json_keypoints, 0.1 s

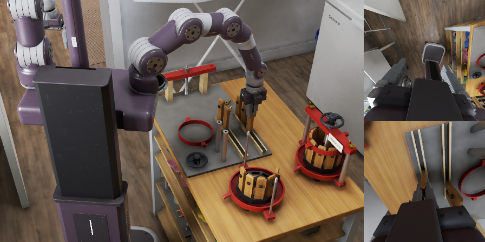R 305 -570 124, 1 -1 -100, -43 90 -1, 11. L 347 225 386, 0 0 -100, 0 -100 0, 94. Base. Camera -1302 -405 1408, 77 6 -64, 8 -100 1
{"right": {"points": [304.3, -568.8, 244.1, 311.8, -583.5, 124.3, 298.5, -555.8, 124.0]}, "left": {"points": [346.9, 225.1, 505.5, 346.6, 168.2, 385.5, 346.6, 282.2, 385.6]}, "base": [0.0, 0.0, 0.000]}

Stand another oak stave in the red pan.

{"right": {"points": [303.7, -569.0, 250.8, 309.1, -579.1, 130.9, 300.4, -561.0, 130.7]}, "left": {"points": [346.7, 225.2, 505.6, 346.6, 168.1, 385.6, 346.6, 282.1, 385.5]}}
